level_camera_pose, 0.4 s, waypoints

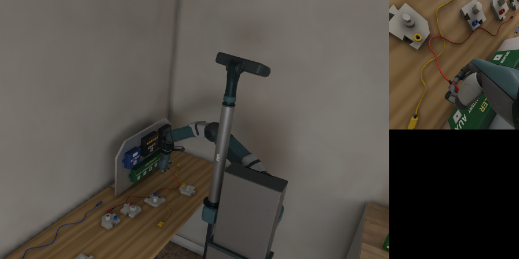R -43 1136 1855, 20 75 63, -47 63 -62, 0, tips 21 35 106, 19 56 107, 6 45 62. Base. Camera 2020, 5 42 91, 99 -11 0
R489784714520575563453563438000t500500500i500500500m500500500 B500500500

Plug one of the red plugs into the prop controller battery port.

R483787718519575563454564438000t502524484i506479482
